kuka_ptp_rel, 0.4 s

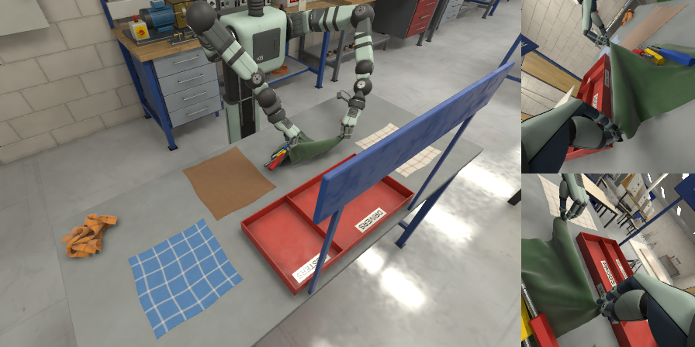R joints 135 29 19 114 12 8 -41, 521 -183 135, 0 0 -100, 92 40 0, 0, tips 11 39 104, 18 43 106, 2 38 104, -11 39 102. L joints 110 26 37 89 3 -14 -79, 559 81 81, 4 -8 -100, -45 89 -9, 0, tips 13 -36 105, 16 -46 106, 2 -38 106, -10 -39 103. Torso joints 783. Base. Camera 1077 -709 770, -57 40 -72, 59 81 -1

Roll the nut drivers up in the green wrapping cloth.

R: PTP_REL {A1 0.74, A2 -0.15, A3 -0.28, A4 4.89, A5 1.02, A6 4.85, A7 2.21}
L: PTP_REL {A1 0.50, A2 0.68, A3 -0.40, A4 2.38, A5 -0.12, A6 1.62, A7 -0.19}
L: GRIP(0.6)
